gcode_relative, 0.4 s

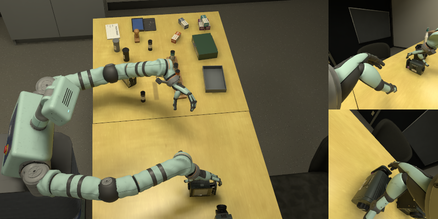R 830 -266 817, -1 -3 -100, 99 -14 0, 81, tips 13 -31 89, 18 110 90, 3 110 91. L 786 39 945, -7 -67 -74, -92 32 -20, 62, tips 13 -2 105, 17 -76 106, 3 -76 105. Camera 565 -933 2258, 8 59 -80, 99 -11 2

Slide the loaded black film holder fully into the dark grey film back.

T1 G91 G1 X-1.3 Y-0.5 Z-5.5 A0.3 B0.4 C-0.4 S80.6
T2 G91 G1 X0.0 Y0.1 Z0.0 A0.0 B0.0 C0.0 S61.8
